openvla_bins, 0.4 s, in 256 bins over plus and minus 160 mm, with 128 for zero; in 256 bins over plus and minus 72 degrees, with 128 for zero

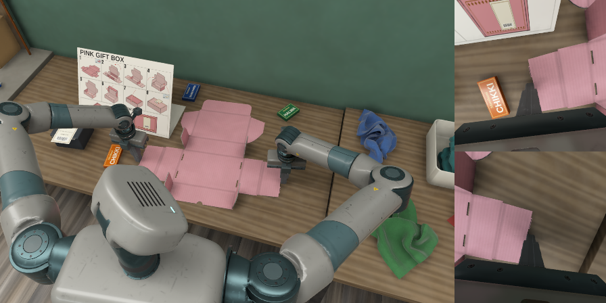R 209 104 1407, 6 54 84, 99 6 -11, 0. L -349 25 1491, 4 55 84, 96 21 -18, 0. Base. Camera 1972, -3 -62 -79

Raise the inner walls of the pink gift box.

127 129 125 157 130 126 0 128 128 126 156 134 123 0 128 128 128
